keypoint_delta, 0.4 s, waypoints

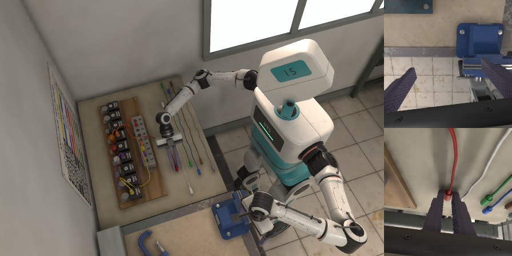R -118 1559 753, 21 71 -67, 95 1 31, 16. L 197 1296 369, 0 100 0, -45 0 89, 128. Base. Camera 1576, -2 85 53, 100 2 0

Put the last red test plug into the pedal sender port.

R498487502514501505484501495 L500500500 B500500500
